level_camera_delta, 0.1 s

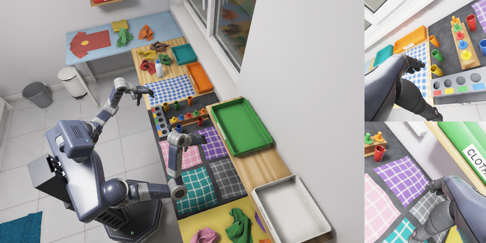R 5 1066 568, 0 100 0, 81 0 59, 96, tips 15 -12 123, 21 106 124, 4 106 125, -13 107 122, -28 104 102. L -312 1066 919, 0 100 0, -81 0 -59, 96, tips 15 12 123, 21 -106 124, 4 -106 125, -13 -107 122, -28 -104 102. Base. Camera 1338, -5 82 57, 100 6 0

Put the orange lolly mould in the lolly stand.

R500500500 L500500500
